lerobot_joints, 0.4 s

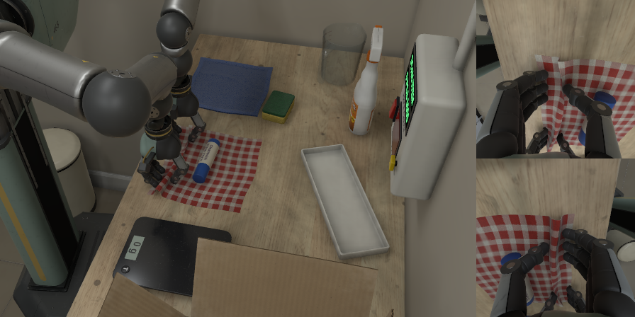R joints 100 36 -123 132 -64 -12 11, 357 -170 18, 1 0 -100, -98 18 -1, 20, tips 0 -19 145, 23 19 146, 0 19 146, -23 19 146. L joints 97 3 -116 111 -64 -2 5, 380 -25 18, 1 0 -100, 98 -17 1, 23, tips 0 21 145, 23 -20 146, 0 -20 146, -23 -19 146. Torso joints 808. Base. Camera 585 -1013 966, -5 69 -72, 100 7 0
{"right_j1.pos": 99.7, "right_j2.pos": 36.2, "right_j3.pos": -123.3, "right_j4.pos": 131.7, "right_j5.pos": -64.0, "right_j6.pos": -12.5, "right_j7.pos": 11.0, "right_grip.pos": 16, "right_thumb_x.pos": 0.0, "right_thumb_y.pos": -19.4, "right_thumb_z.pos": 144.8, "right_index_x.pos": 23.0, "right_index_y.pos": 19.4, "right_index_z.pos": 146.0, "right_middle_x.pos": 0.0, "right_middle_y.pos": 18.7, "right_middle_z.pos": 146.0, "right_ring_x.pos": -23.0, "right_ring_y.pos": 19.1, "right_ring_z.pos": 146.0, "left_j1.pos": 97.4, "left_j2.pos": 3.1, "left_j3.pos": -115.6, "left_j4.pos": 110.6, "left_j5.pos": -63.8, "left_j6.pos": -2.2, "left_j7.pos": 5.5, "left_grip.pos": 18, "left_thumb_x.pos": 0.0, "left_thumb_y.pos": 21.2, "left_thumb_z.pos": 144.6, "left_index_x.pos": 23.0, "left_index_y.pos": -20.5, "left_index_z.pos": 146.0, "left_middle_x.pos": 0.0, "left_middle_y.pos": -19.6, "left_middle_z.pos": 146.1, "left_ring_x.pos": -23.0, "left_ring_y.pos": -19.1, "left_ring_z.pos": 146.1, "t1.pos": 808.1, "forward.pos": 0.0, "left.pos": 0.0, "turn_left.pos": 0.0}

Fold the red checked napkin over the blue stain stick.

{"right_j1.pos": 99.6, "right_j2.pos": 36.3, "right_j3.pos": -123.4, "right_j4.pos": 131.2, "right_j5.pos": -63.9, "right_j6.pos": -12.4, "right_j7.pos": 10.3, "right_grip.pos": 8, "right_thumb_x.pos": 0.0, "right_thumb_y.pos": -13.0, "right_thumb_z.pos": 145.7, "right_index_x.pos": 23.0, "right_index_y.pos": 14.7, "right_index_z.pos": 146.9, "right_middle_x.pos": 0.0, "right_middle_y.pos": 13.6, "right_middle_z.pos": 147.0, "right_ring_x.pos": -23.0, "right_ring_y.pos": 14.2, "right_ring_z.pos": 146.9, "left_j1.pos": 97.2, "left_j2.pos": 3.1, "left_j3.pos": -115.9, "left_j4.pos": 110.0, "left_j5.pos": -63.6, "left_j6.pos": -2.4, "left_j7.pos": 5.0, "left_grip.pos": 8, "left_thumb_x.pos": 0.0, "left_thumb_y.pos": 13.1, "left_thumb_z.pos": 145.2, "left_index_x.pos": 23.0, "left_index_y.pos": -13.5, "left_index_z.pos": 146.5, "left_middle_x.pos": 0.0, "left_middle_y.pos": -12.5, "left_middle_z.pos": 146.6, "left_ring_x.pos": -23.0, "left_ring_y.pos": -12.0, "left_ring_z.pos": 146.6, "t1.pos": 807.7, "forward.pos": 0.1, "left.pos": 0.0, "turn_left.pos": 0.0}
